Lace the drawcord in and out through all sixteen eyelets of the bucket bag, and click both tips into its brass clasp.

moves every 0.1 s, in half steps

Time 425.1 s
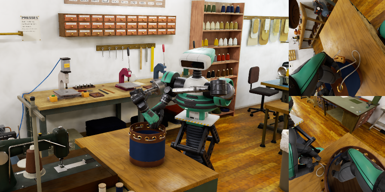C515 R516665698499588548585526454008t515530625i515563626m506543574r490540566l479539559e490635765 L525668716501580440582465455000t516462624i517443625m507455562r490457556l478458551e610600686

R503506510 L484496478
R503506510 L485498474503500500500
R503506510 L486498472
R504504508 L487498475
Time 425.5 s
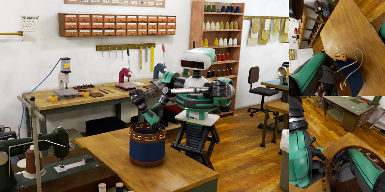C515 R517667700499588548585526454008t515530625i515563626m506543574r490540566l479539559e489636767 L521668711502582443582466455000t516462624i517443625m507455562r490457556l478458551e610602685

L491498486
L496500495
hold
hold
Rt500504500i500496500
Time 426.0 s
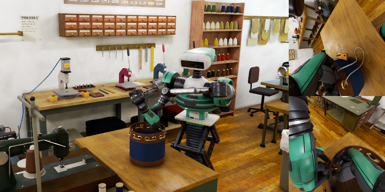C515 R517667701499588548585526454008t515530625i515563626m506543574r490540566l479539559e489636767 L520668709502582443582466455000t516462624i517443625m507455562r490457556l478458551e610603685

R499500502t500506500i501494500
Ri501494500
Rt500506500i501494500
Rt500505500i500494500
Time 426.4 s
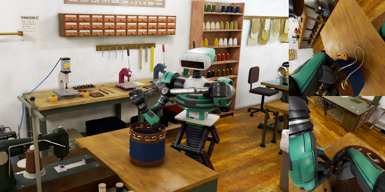C515 R517667701499588548585526454000t515535625i516558626m506543574r490540566l479539559e489636767 L520668709502582443582466455000t516462624i517443625m507455562r490457556l478458551e610603685

Rt500502499i500497499
Rt501506498i501493497m500500499
Rt501511496i502489495m500500497r500500497l501501498
Rt501513495i502488495
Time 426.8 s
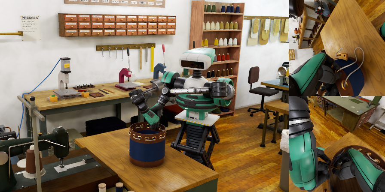C515 R517667701499588548585526454000t515536625i516556626m506543573r490540565l479539559e489636767 L520668709502582443582466455000t516462624i517443625m507455562r490457556l478458551e610603685

Rm500500497l501500497
Rt501513496i502488496m500500497r500500497l500500498
Rm500500497l500500498
Rm500500497r500500497l500500498
